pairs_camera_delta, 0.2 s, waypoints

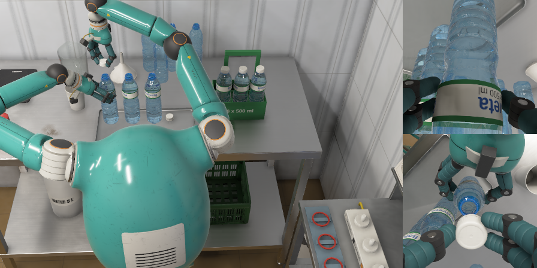R -347 -260 1781, -3 71 71, -80 -44 40, 23, tips 0 -21 145, 12 19 146, -12 20 146. L -356 -156 1879, 56 20 80, -60 -57 56, 53, tips 0 35 145, 12 -35 146, -12 -34 146. Base. Camera 1384, 3 -70 -71

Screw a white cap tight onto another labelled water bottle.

R: position x=+0 y=+0 z=+0 grip=-15 thumb thumb_x=+0 thumb_y=+9 thumb_z=-3 index index_x=+0 index_y=-6 index_z=-2 middle middle_x=+0 middle_y=-8 middle_z=-2 | L: position x=+0 y=+0 z=+0 grip=-15 thumb thumb_x=+0 thumb_y=-15 thumb_z=-3 index index_x=+0 index_y=+13 index_z=-2 middle middle_x=+0 middle_y=+12 middle_z=-2 | base forward=+0 left=+0 turn_left=+0.0
